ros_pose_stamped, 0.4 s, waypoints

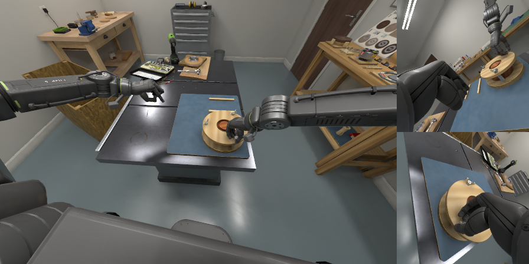R 449 -64 105, -7 -8 -99, 68 72 -10, 16, tips 12 25 105, 17 54 105, 3 54 106, -10 54 102, -23 55 92. L 527 237 185, 24 -52 -82, -35 74 -57, 0, tips 17 -37 67, 15 -40 105, 5 -37 62, -8 -34 56, -19 -33 50. Base. Camera 128 15 517, 62 11 -78, 18 -98 0
right_pose: {position: {x: 0.4489, y: -0.0641, z: 0.1046}, orientation: {x: -0.370, y: -0.928, z: 0.049, w: 0.019}}
right_gripper: {position: 0.0163}
right_thumb: {thumb_x: 0.0121, thumb_y: 0.0250, thumb_z: 0.1047}
right_index: {index_x: 0.0173, index_y: 0.0540, index_z: 0.1052}
right_middle: {middle_x: 0.0031, middle_y: 0.0540, middle_z: 0.1057}
right_ring: {ring_x: -0.0102, ring_y: 0.0540, ring_z: 0.1020}
right_little: {little_x: -0.0233, little_y: 0.0554, little_z: 0.0918}
left_pose: {position: {x: 0.5272, y: 0.2374, z: 0.1851}, orientation: {x: -0.206, y: 0.932, z: -0.292, w: 0.066}}
left_gripper: {position: 0.0000}
left_thumb: {thumb_x: 0.0175, thumb_y: -0.0371, thumb_z: 0.0673}
left_index: {index_x: 0.0148, index_y: -0.0399, index_z: 0.1046}
left_middle: {middle_x: 0.0052, middle_y: -0.0365, middle_z: 0.0624}
left_ring: {ring_x: -0.0082, ring_y: -0.0341, ring_z: 0.0558}
left_little: {little_x: -0.0186, little_y: -0.0326, little_z: 0.0500}
base: {forward: 0.0000, left: 0.0000, turn_left: 0.000}

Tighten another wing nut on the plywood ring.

right_pose: {position: {x: 0.4688, y: -0.0629, z: 0.1312}, orientation: {x: -0.374, y: -0.926, z: 0.050, w: 0.020}}
right_gripper: {position: 0.0182}
right_thumb: {thumb_x: 0.0131, thumb_y: 0.0240, thumb_z: 0.1047}
right_index: {index_x: 0.0173, index_y: 0.0549, index_z: 0.1052}
right_middle: {middle_x: 0.0031, middle_y: 0.0550, middle_z: 0.1058}
right_ring: {ring_x: -0.0102, ring_y: 0.0550, ring_z: 0.1020}
right_little: {little_x: -0.0239, little_y: 0.0556, little_z: 0.0918}
left_pose: {position: {x: 0.5277, y: 0.2373, z: 0.1848}, orientation: {x: -0.206, y: 0.932, z: -0.292, w: 0.066}}
left_thumb: {thumb_x: 0.0175, thumb_y: -0.0372, thumb_z: 0.0672}
left_index: {index_x: 0.0148, index_y: -0.0397, index_z: 0.1048}
left_middle: {middle_x: 0.0047, middle_y: -0.0364, middle_z: 0.0620}
left_ring: {ring_x: -0.0082, ring_y: -0.0340, ring_z: 0.0561}
left_little: {little_x: -0.0185, little_y: -0.0326, little_z: 0.0503}
base: {forward: -0.0001, left: 0.0000, turn_left: 0.000}
